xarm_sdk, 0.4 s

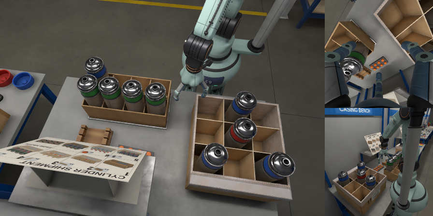R 306 -118 359, 0 -1 -100, 96 29 0, 114, tips 0 -65 147, 56 33 147, -56 33 147. Base. Camera 792 -156 1083, -47 -7 -88, -16 99 0
arm.set_servo_cartesian([305.8, -117.6, 358.9, -179.8, 0.3, 106.9])
arm.set_gripper_position(682)
arm.move_thumb(0.0, -64.9, 146.8)
arm.move_index(56.2, 32.7, 147.2)
arm.move_middle(-56.3, 32.7, 146.8)
base.move(0.0, 0.0, 0.0)

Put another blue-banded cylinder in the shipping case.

arm.set_servo_cartesian([311.0, 2.1, 359.7, -180.1, -0.3, 107.4])
arm.set_gripper_position(686)
arm.move_thumb(0.0, -65.4, 146.8)
arm.move_index(56.3, 32.9, 147.2)
arm.move_middle(-56.1, 32.6, 146.9)
